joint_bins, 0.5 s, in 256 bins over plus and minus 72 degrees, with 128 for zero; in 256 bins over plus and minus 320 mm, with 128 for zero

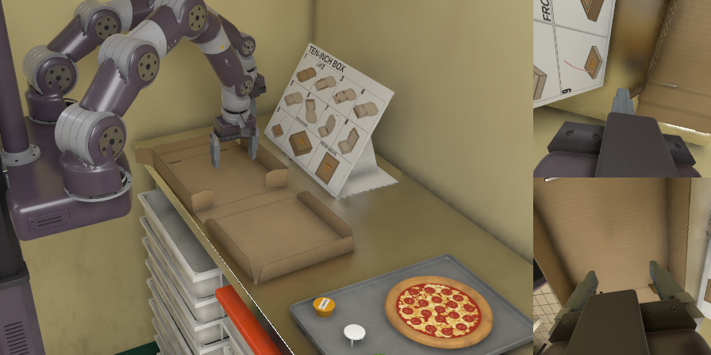R joints -28 46 11 88 15 31 -76, 460 55 969, 0 15 -99, 100 2 1, 94. L joints 8 54 18 57 2 44 -97, 608 259 970, 12 -1 -99, -99 -3 -12, 0. Torso joints 806. Base. Camera -162 -1365 1788, 39 78 -49, 89 -45 0

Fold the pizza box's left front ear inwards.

126 134 136 126 146 116 112 255 128 128 128 128 128 128 128 1 128 128 128 128
